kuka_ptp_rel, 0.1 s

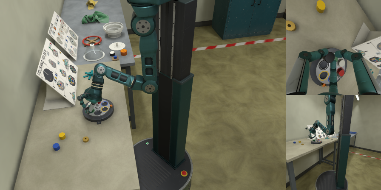R joints 45 -9 127 35 -99 75, 350 -195 100, 32 -41 -86, -51 -84 21, 25, tips 0 -25 152, 11 7 149, -22 12 152. Torso joints 779. Base. Camera 761 756 1018, -50 -57 -65, -73 68 -4

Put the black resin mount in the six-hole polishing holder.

PTP_REL {A1 0.79, A2 -3.42, A3 0.26, A4 -1.08, A5 3.71, A6 -3.02}
GRIP(12.1)
SET_index({index_x 1.1, index_y 0.5, index_z 0.1})
SET_middle({middle_x -1.5, middle_y 1.0, middle_z 0.5})
